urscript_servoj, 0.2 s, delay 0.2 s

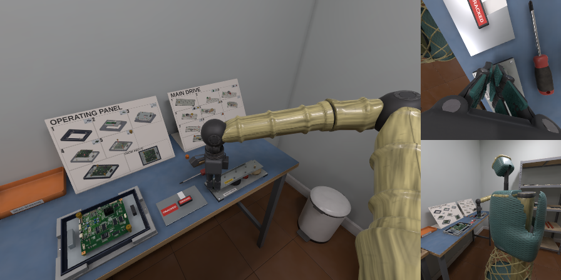R joints 109 55 68 126 95 78 4, 587 -205 53, -1 0 -100, 90 -43 -1, 7. Torso joints 591. Base. Head -20 35. Camera 133 -30 606, 77 -27 -58, -33 -94 0
servoj([1.8963, 0.9645, 1.1804, 2.2017, 1.6600, 1.3668, 0.0631])
rq_move(238)
set_torso([0.591])
set_base([0.000, 0.000, 0.0000])
set_head([-0.3410, 0.6195])

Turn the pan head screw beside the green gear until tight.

servoj([1.8992, 0.9614, 1.1777, 2.2042, 1.6567, 1.3683, 0.0244])
rq_move(255)
set_base([0.000, 0.000, 0.0003])
